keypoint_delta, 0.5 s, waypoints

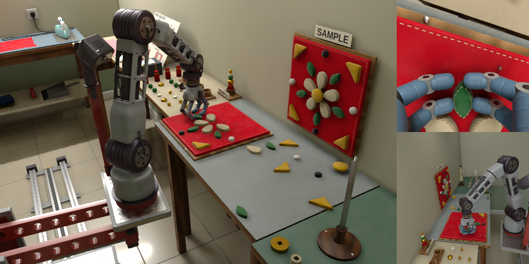R -52 734 1425, 0 100 0, 71 0 70, 10, tips 18 -17 128, 18 9 127, -18 18 131, -18 -19 131. Base. Camera 756, -3 50 87, 100 5 0

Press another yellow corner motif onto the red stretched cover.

R530471463485499471515499531t500488503i500520504m500511500r500490500 B500500500
